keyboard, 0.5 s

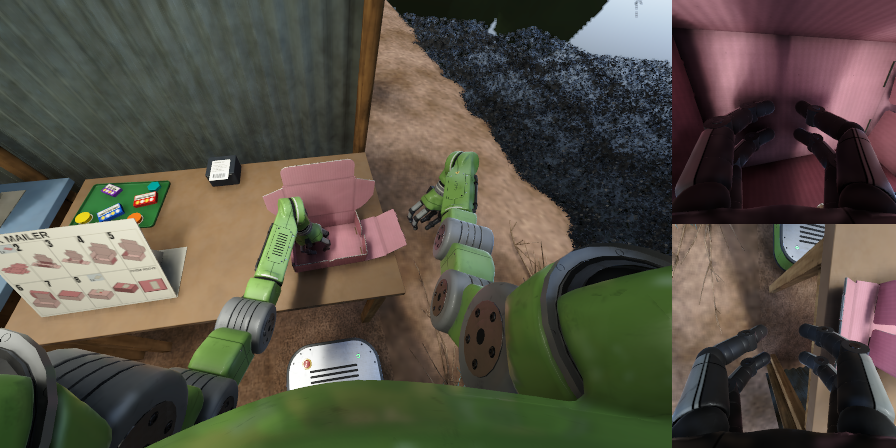R 309 749 462, -25 94 -22, -94 -29 -17, 34, tips 19 -25 146, 18 25 147, -18 25 146, -18 -25 146. L -66 797 392, 24 97 5, 95 -25 17, 22, tips 19 20 147, 18 -18 145, -18 -19 145, -18 20 146. Base. Camera 817, 0 85 52, 100 0 0

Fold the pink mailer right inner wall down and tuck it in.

R> thumb 0 5 0 index 0 6 1 middle 0 6 1 ring 0 3 0 L> z16 index 0 -3 1 middle 0 -3 1
